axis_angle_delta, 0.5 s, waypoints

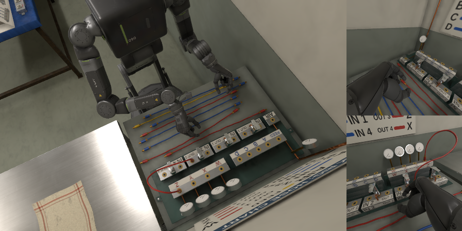R 531 23 110, 46 52 -72, 78 -63 4, 13, tips 15 27 125, 15 67 126, 6 44 74, -10 41 66, -21 39 60. L 440 225 165, 60 -35 -72, -50 -87 0, 13, tips 15 -27 124, 16 -67 125, 6 -43 74, -10 -40 66, -22 -39 59. Base. Camera 764 -180 1076, -35 14 -93, 51 86 -7

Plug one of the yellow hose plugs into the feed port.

right position: 0.0 -0.1 0.0; rotation: 0.03 1.00 -0.03 0.1; thumb: 0.0 0.1 0.0; index: 0.0 0.0 0.0; middle: 0.0 0.0 0.0; ring: 0.0 0.0 0.0; little: 0.0 0.0 0.0
left position: 0.0 -0.1 0.0; rotation: 0.16 0.94 0.29 0.1; gripper: 1.3; thumb: 0.0 0.0 0.0; index: 0.0 0.1 0.0; middle: 0.0 0.0 -0.1; ring: 0.0 0.0 0.0; little: 0.0 0.0 0.0
base: -1.3 -1.0 7.6
